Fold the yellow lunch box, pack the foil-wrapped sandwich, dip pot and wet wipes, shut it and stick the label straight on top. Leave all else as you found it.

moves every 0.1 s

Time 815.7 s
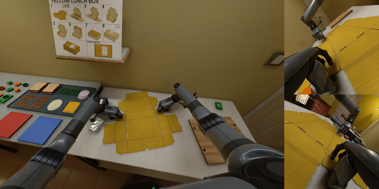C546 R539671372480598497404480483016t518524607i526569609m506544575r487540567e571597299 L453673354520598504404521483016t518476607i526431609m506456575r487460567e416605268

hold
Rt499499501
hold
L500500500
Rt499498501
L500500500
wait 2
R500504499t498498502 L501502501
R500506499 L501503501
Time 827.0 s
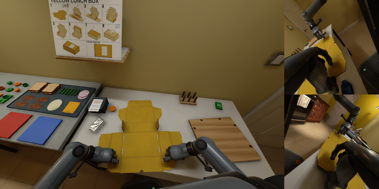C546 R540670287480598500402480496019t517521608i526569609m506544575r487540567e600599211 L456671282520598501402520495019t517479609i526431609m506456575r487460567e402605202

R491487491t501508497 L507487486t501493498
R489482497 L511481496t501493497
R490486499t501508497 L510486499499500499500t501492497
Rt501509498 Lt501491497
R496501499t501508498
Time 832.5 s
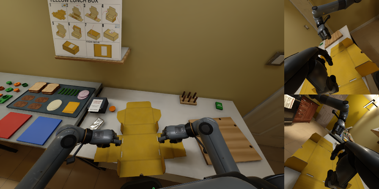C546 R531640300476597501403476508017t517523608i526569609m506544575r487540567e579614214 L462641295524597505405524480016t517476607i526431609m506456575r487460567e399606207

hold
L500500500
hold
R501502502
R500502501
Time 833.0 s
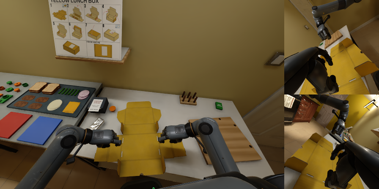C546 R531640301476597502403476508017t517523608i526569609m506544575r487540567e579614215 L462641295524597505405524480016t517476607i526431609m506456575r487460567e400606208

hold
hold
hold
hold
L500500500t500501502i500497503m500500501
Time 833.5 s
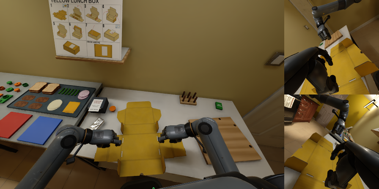C546 R531640301476597502403476508017t517523608i526569609m506544575r487540567e579614215 L462641296524597505405524480016t517476607i526431609m506456575r487460567e400606208

Lt499508510i501489512m500498515r500501507
Lt499520515i502475515m500480538r500494531
Lt500527512i503469509m500456545r498464551
Lt500527505i502480503m500448531r495436543
Li501492500m500461511r495442520
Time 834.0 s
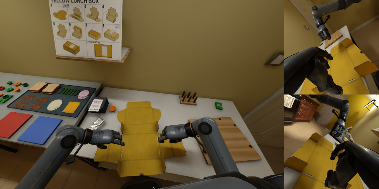C546 R531640301476597502403476508017t517523608i526569609m506544575r487540567e579614215 L462641296524597505405524480081t517505623i529398624m506417624r485427620e400606208

Lt500508499i500496499m500479500r497471502
Lm500488499r499488498
hold
Rt500499502i500502504m500500502
Rt500492509i501511512m500501515r500499507
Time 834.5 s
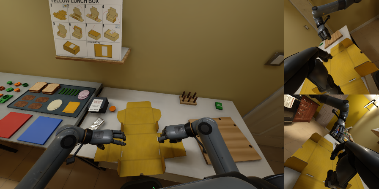C546 R531640301476597502403476508017t517523608i526570610m506544575r487540567e579614215 L462641296524597505405524480096t516512622i529395624m506393624r482393621e400606208

Rt500480515i502525515m500519538r500503528
Rt500472512i503531509m500550545r498531550
Rt500474505i502520503m500558531r496558545
Rm500544510r495557523
Rt500492498i500504499m500519500r497538503
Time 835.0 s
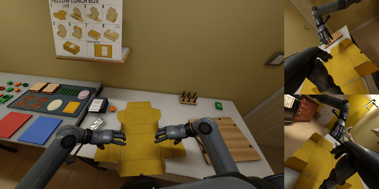C546 R531640301476597502403476508095t517490623i529603624m506600625r484590623e579614215 L462641296524597505405524480096t516512622i529395624m506393624r482393621e400606208

Rm500507499r498517498
hold
hold
hold
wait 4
R497508496505498502500t500511502i500496501m500495500r500496500 L502501525499502502500
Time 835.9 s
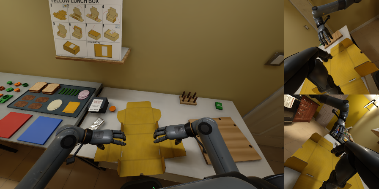C546 R531640301476597502403476508096t516487622i529606623m506607624r482607621e579614215 L462641296524597505405524480096t516512622i529395624m506393624r482393621e400606208

R494517492509496503500t500517502i499491501m500490500r501490500 L504501549499503504500e502513558
R493520491510496503500t500517501i499489501m500488500r501489500 L505501557499503505500
R493519491511496503500t500512500i499488500m500488500r501489500 L506503554499503505500
R494518490511495504500t500512500i499488500m500488500r501489500 L507503548500503505500
R495516489511495504500t500514500i499489500m500488500r501489500 L508503543500502505500
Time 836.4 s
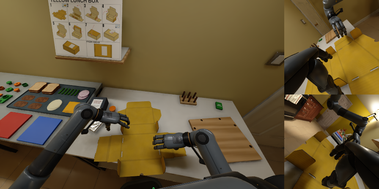C546 R527650297469593518405469494064t517509624i527589625m506590624r483591621e577610205 L465642323516599501402516486096t517512622i529395624m506393624r482393621e402609240

R496514489511496504500t500516500i499488500m500488500r501489500 L509505540500502505500
R497513489511496503500t500512500i499488500m500488500r501489500 L510507538500503505500
R498511489509496503500t500508500i499488500m500488500r501488500e494493487 L510508534500503505500
R500509489507497502500t500501500i499489500m500488500r501488500 L511509530499503504500
R500507489504498501500t500502500i499494500m500495500r500494500 L512509525499503504500
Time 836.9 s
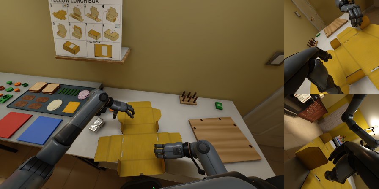C546 R526656291461586532408466482029t517525624i526571625m506571625r485572621e574606197 L470647343507600499401506491096t517512622i529395624m506393624r482393621e410605263

R500506489t500499500i500499500m500501500r500495500 L512511522500502505500
R501505488t501506499i500497499m500499500 L514519519
R501505488t500501500i500499500m500497500 L516528516501501501500
R501505488t500503499i500497499m500498499 L516535513
R501505488t500499500i500501500m500499500 L515538510
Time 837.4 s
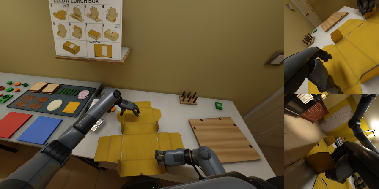C546 R526659285461586533408466480023t517528623i525567624m506568624r486567621e574602193 L478659353502600498400502494096t517512622i529395624m506393624r482393621e422603274

R501504488 L509530506
R500503487i500501501 L503520502
R500502486 L500514500
R501502486 L500511499
R501502486e495491490 L499509499
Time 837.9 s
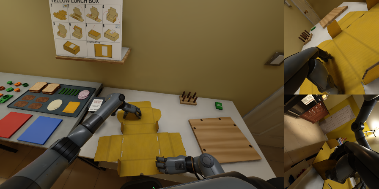C546 R526661278461586533408465481024t517527623i525567625m506568625r486567621e573597188 L481670355503600499400503494096t517513622i529395624m506393624r482393621e427603277

R501501488 L499510499m500500501
R501500494 L499510499t501500500
R500501499
hold
Lm500499502
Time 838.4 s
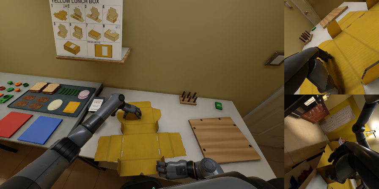C546 R527662275461586533408465480024t517527623i525567625m506568625r486567621e572595186 L481670356504600500400504494096t517514621i529395624m506394624r482393621e427604277

hold
hold
R501499502
R501499503
Lt501499500m500498501
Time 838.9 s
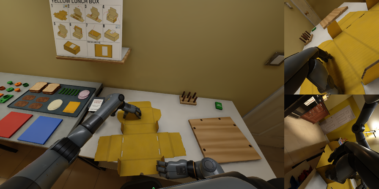C546 R527661275461586533408465480024t517527623i525567625m506568625r486567621e572595186 L481670356504600500400504495096t517514622i529395624m506394625r482393621e427604277

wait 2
Lt501498501
hold
Lt501497501m500498501
hold
Lt501496501
hold
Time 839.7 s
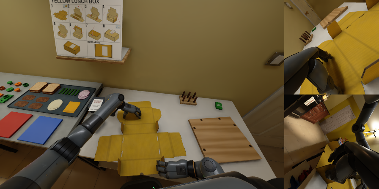C546 R527661275461586533408465480024t517527623i525567625m506568625r486567621e572595186 L481670356504600500400504495096t517513622i529395624m506393625r482393621e427604277

Lt501496501
Lm500498500
hold
hold
hold
hold
hold
hold
Lm500499501
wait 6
Ri500498499r500499500
Rt500504500i499493499m500495500r501494500 Lm500500501
Ri499494500
Rm500495500r501494500
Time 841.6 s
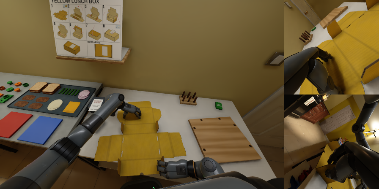C546 R527661275461586533408465480016t517530623i525561625m506563625r486562621e572595186 L481670356504600500400504495096t517512622i529395624m506392624r482393621e427604277

Rt500503500i500496500m500495500r501494500
Rt500503500i499494500m500495500r501494500
Rt500504500m500495500r501494499
Rt500504500i499494500m500495500r501494499
Rt500504500i500495500m500495500 Lt502496500
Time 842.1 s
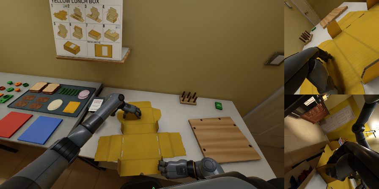C546 R527661275461586533408466480005t517533624i524554625m506556625r487554621e572595186 L481670356504600500400504495096t517512622i529395624m506393624r482393621e427604277

Rt500499500m500495500r500500499
Rt501510497i500495498m500498499r500498499
Rt502519493i499490495m500497497 Lt501496501
Rt503526489i499488493m500496496r500497499 Lm500501501
R500495509496500500500t503524490r500496498 L501512499
R499487520491501499500i499487495m500495498 L500513499498499502500
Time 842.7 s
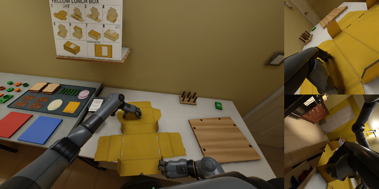C546 R527660276461587531408465481000t517537622i524551624m506553623r487554621e573596187 L481670356504600500400504495096t517512621i529395624m506393624r482393621e427604277

R498480529489501497500i499487495 L500514499
R497476536488501496500t502521492i499486494r500495498
R496476538488502495500m500493497e508528537 L500514499
R496475538489502495500
R496475537489501495500 Lm500500502
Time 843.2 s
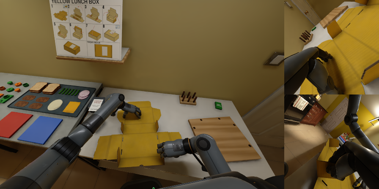C546 R526648290470595511405471490000t519538622i524551624m506553624r487555621e578608205 L481670357504600500400504494096t517512621i529395624m506393624r482393621e428603278

R495475536488501494500t500521492r501493497
R495477538487501494500
R495481540485500494500
R495485543484500493500
R495490544484500493500e513499573
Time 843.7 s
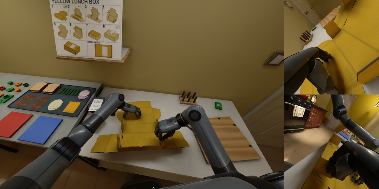C546 R525636307483597484402482496000t518537623i524550624m506552624r487554621e582618239 L481670357504600500400504494096t517512621i529395624m506393625r482393621e427603278

R495495545484499493500e520487572
R496498546484498493500t500523491i499489495m500495496e516480571
R496502545484498493500e509476568 Lm500501501
R496506544483499493500e502473563
R496512543481499494500e492472560
